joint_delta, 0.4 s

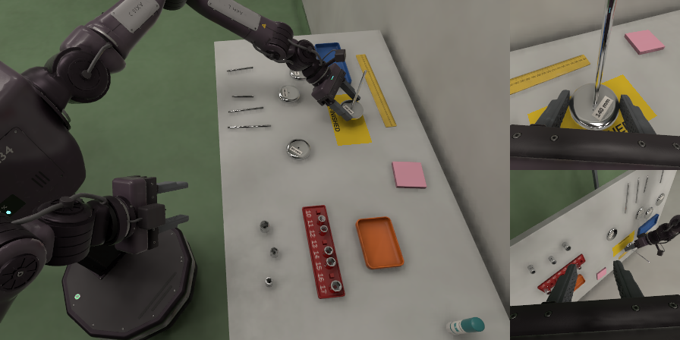R joints 84 17 -60 115 -73 -6 161, 376 162 1087, 12 71 -69, -45 66 60, 50. L joints 34 101 -71 78 2 15 -80, 489 713 899, 81 13 -57, 16 -99 0, 69. Torso joints 670. Camera 632 39 1623, -30 41 -86, 82 58 -1

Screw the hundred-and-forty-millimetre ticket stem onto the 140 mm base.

R500501500501500500500500 L485463477469540490504490
